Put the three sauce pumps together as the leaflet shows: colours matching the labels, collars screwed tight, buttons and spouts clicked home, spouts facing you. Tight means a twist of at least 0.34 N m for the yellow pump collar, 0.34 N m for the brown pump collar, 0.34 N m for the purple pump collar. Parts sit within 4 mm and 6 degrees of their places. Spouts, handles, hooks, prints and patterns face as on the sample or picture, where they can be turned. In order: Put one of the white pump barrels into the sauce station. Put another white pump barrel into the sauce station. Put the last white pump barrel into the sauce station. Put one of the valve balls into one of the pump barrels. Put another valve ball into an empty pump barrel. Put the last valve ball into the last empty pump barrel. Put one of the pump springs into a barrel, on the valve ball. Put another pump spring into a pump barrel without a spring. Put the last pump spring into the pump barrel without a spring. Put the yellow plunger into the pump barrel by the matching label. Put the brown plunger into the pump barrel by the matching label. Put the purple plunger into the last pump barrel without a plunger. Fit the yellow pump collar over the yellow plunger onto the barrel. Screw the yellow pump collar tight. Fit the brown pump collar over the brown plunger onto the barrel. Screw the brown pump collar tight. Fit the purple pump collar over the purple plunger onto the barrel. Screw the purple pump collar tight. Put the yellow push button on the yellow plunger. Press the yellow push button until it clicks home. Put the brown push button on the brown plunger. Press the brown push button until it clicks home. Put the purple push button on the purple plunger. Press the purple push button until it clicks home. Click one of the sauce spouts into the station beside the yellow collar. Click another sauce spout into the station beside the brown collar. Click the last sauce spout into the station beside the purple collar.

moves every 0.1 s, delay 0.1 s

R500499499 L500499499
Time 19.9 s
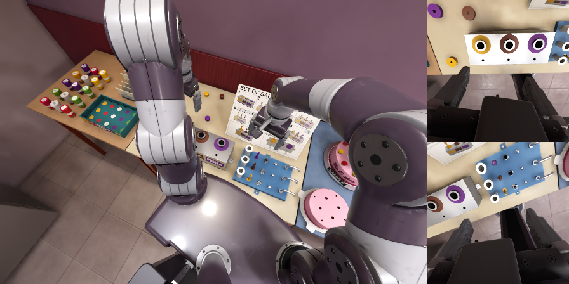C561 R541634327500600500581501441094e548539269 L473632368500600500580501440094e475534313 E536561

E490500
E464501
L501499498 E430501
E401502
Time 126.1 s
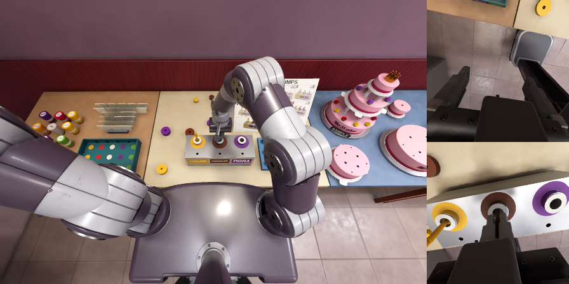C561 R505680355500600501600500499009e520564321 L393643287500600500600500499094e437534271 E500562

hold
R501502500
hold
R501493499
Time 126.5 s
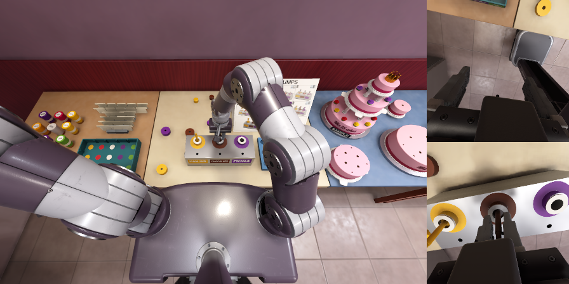C562 R505682355500600500600500499021e520565321 L393643287500600500600500499094e437534271 E500562

R501482499
R503472499501500500505
R507465499
R517467502
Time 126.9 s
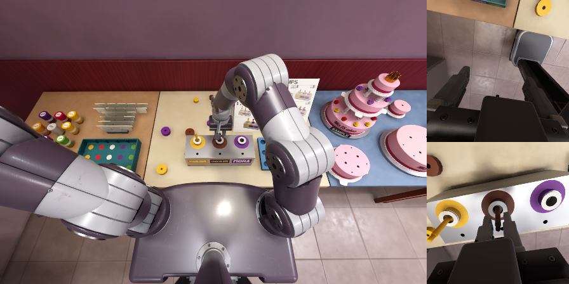C561 R506674355500600501600500499026e523558316 L393643287500600500600500499094e437534271 E500562

R532476504
R544490506
R550503507499500500500
R552512507
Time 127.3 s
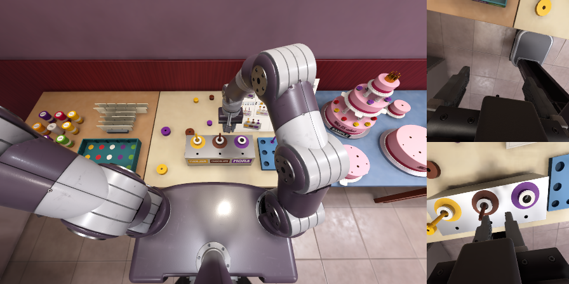C561 R519665357500600501600500499026e533554316 L393643287500600500600500499094e437534271 E500562

R551517507
R550519507
R549520507
R549521506
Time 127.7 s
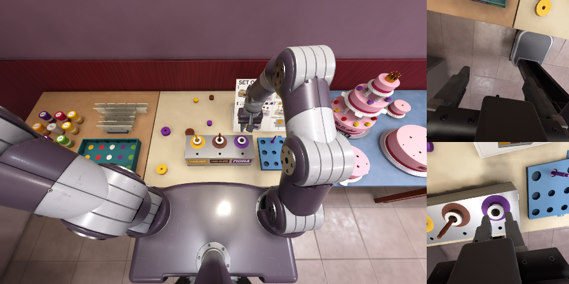C561 R540672360500600500600500499026e544559321 L393643287500600500600500499094e437534271 E500562

R550521506
R549521506
R549522507
R548523507
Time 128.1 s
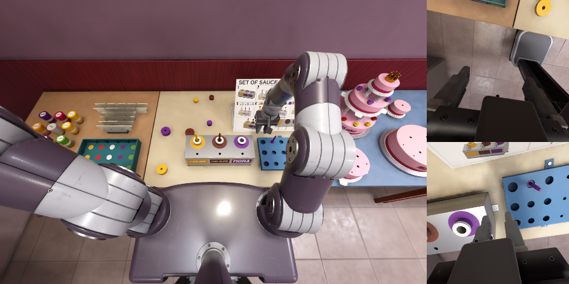C561 R560681363500600500600500500026e556567326 L393643287500600500600500499094e436534271 E500562

R547523506
R540521505
R529519504
R517513502
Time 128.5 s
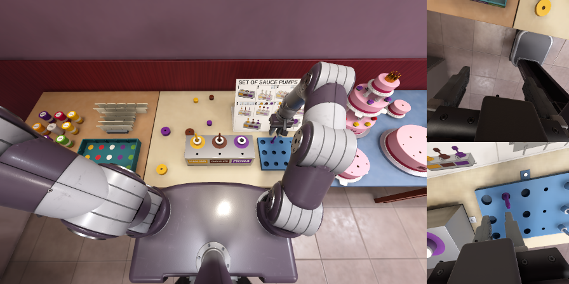C561 R578690365500600500600500499026e567576329 L393643287500600500600500499094e436534271 E500562

R507506500
hold
hold
hold
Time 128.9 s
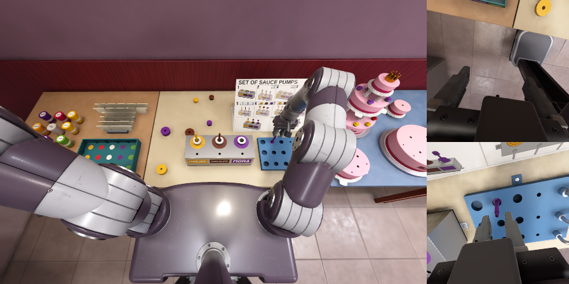C561 R581693366500600500600500499026e568578329 L393643287500600500600500499094e436534271 E500562

hold
R500510499
R500521499
R500526499
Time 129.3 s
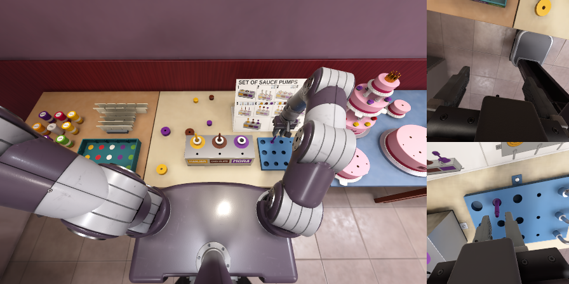C561 R581696366501600500600499499026e568581331 L393643287500600500600500499094e436534271 E500562

R500525500
R500520500
R500514499
R500506499
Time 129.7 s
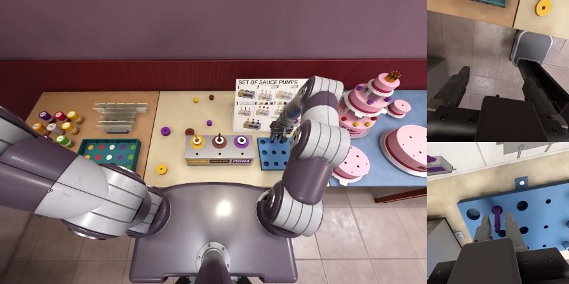C561 R581706366501600500600499499026e569589333 L393643287500600500600500499094e436534271 E500562

hold
hold
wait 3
R499499499
hold
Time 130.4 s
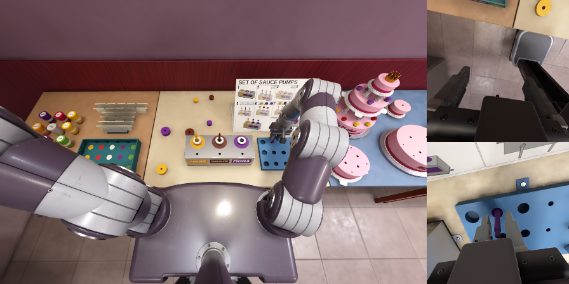C561 R581707366501600500600499499026e569589333 L393643287500600500600500499094e436534271 E500562

hold
hold
R500499499500500500482
hold
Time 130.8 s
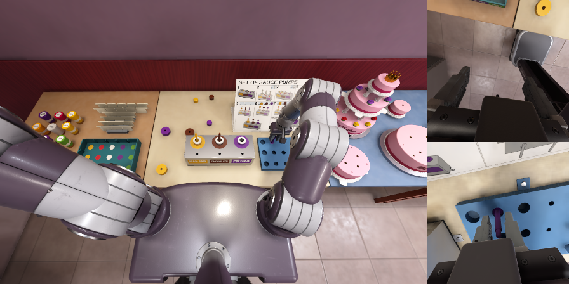C561 R581707366501600500600499499009e569589333 L393643287500600500600500499094e436534271 E500562

hold
hold
R500493499500500500497
R500484499
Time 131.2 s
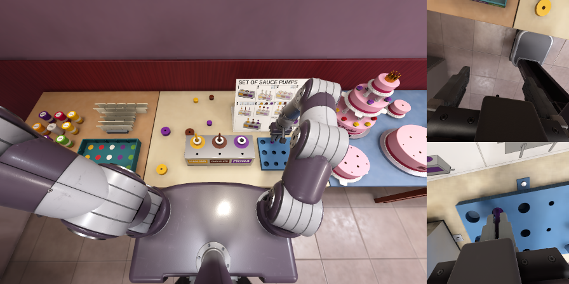C561 R581706366501600500600499499009e569588333 L393643287500600500600500499094e436534271 E500562

R498474499
R495468497
R487466495
R475466493
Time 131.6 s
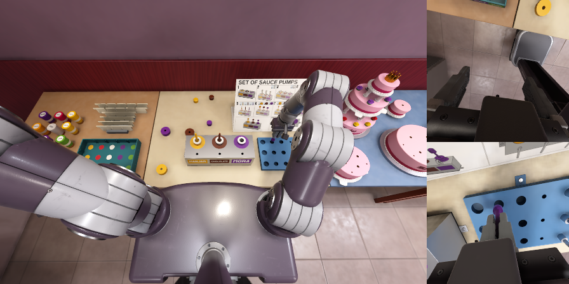C561 R578694365501600501600499499009e566578329 L393643287500600500600500499094e436534271 E500562

R465467491
R460470489
R458474488
R458476488
